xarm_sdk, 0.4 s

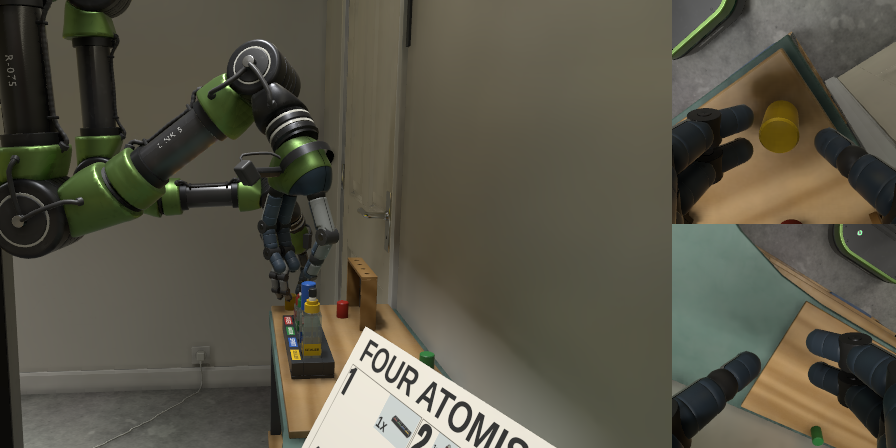R 421 -339 1076, 0 0 -100, -57 82 0, 28, tips 0 -23 145, 12 22 146, -12 22 147. L 466 256 874, -3 -3 -100, 65 76 -5, 37, tips 0 28 145, 12 -27 146, -12 -26 146. Base. Camera 346 -1087 1251, 16 97 -16, 99 -15 3
right.set_servo_cartesian([420.7, -339.1, 1076.2, -179.9, 0.0, -145.3])
right.set_gripper_position(191)
right.move_thumb(0.0, -23.3, 145.0)
right.move_index(11.5, 22.1, 146.4)
right.move_middle(-11.5, 22.3, 146.8)
left.set_servo_cartesian([466.4, 256.4, 874.0, -177.4, -0.3, 139.4])
left.set_gripper_position(252)
left.move_thumb(0.0, 27.9, 145.3)
left.move_index(11.5, -26.7, 146.3)
left.move_middle(-11.5, -26.5, 146.2)
base.move(0.0, 0.0, 0.0)

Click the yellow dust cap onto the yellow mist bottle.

right.set_servo_cartesian([420.7, -339.0, 1076.2, -180.0, -0.1, -145.3])
right.set_gripper_position(190)
right.move_thumb(0.0, -22.9, 145.0)
right.move_index(11.5, 22.0, 146.4)
right.move_middle(-11.5, 21.8, 146.8)
left.set_servo_cartesian([466.1, 256.0, 865.7, -177.2, -0.2, 139.4])
left.set_gripper_position(253)
left.move_thumb(0.0, 28.0, 145.3)
left.move_index(11.5, -26.8, 146.2)
left.move_middle(-11.5, -26.6, 146.1)
base.move(-0.1, 0.0, 0.0)
